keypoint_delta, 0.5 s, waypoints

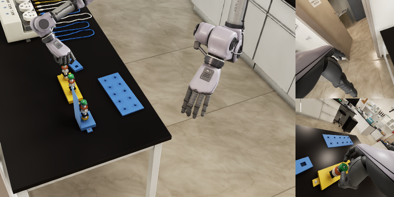R -344 1159 1397, -2 100 -1, 90 1 -43, 17, tips 15 24 108, 23 68 110, 5 44 74, -11 40 66, -27 38 59. L 205 865 874, 0 100 0, 55 0 84, 96, tips 15 12 123, 26 -105 124, 5 -106 125, -16 -106 122, -40 -102 103. Base. Camera 1285, 4 70 71, 100 -5 0

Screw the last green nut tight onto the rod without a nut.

R502501500507501482498501522t500505500i499494500m500500500r500500500l500500500 L500500500500500499500500499 B500500500
